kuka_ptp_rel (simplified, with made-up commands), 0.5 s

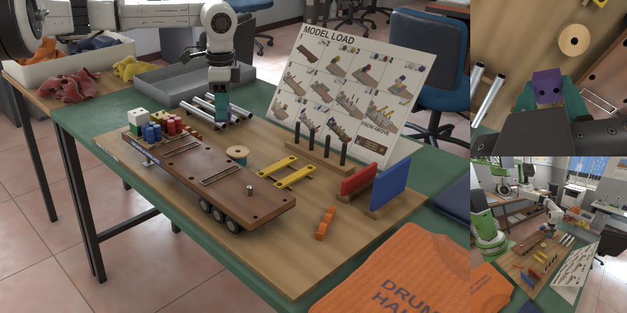R joints -43 77 92 90 -77 -88 15, 823 -45 138, 1 0 -100, -89 -46 0, 40. Torso joints 445. Base. Camera -16 -607 606, 73 46 -51, 52 -85 -2

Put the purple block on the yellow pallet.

PTP_REL {A1 -11.44, A2 2.96, A3 1.02, A4 6.46, A5 -2.83, A6 -0.18, A7 25.98}
GRIP(29.9)
